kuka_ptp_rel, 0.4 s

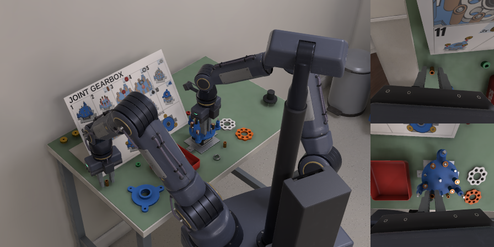R joints -34 37 1 94 -19 62 19, 420 16 95, 0 0 -100, 47 -88 0, 11. L joints 12 19 -15 108 -18 46 -5, 387 391 22, 0 0 -100, 18 -98 0, 27. Torso joints 460. Base. Camera -775 595 1282, 69 -29 -66, -39 -92 0

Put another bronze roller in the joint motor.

R: PTP_REL {A1 0.34, A2 0.93, A3 -0.16, A4 0.67, A5 -0.14, A6 -1.57, A7 0.07}
R: GRIP(0.0)
L: PTP_REL {A1 0.03, A2 0.08, A3 -0.01, A4 0.03, A5 0.00, A6 -0.12, A7 0.00}
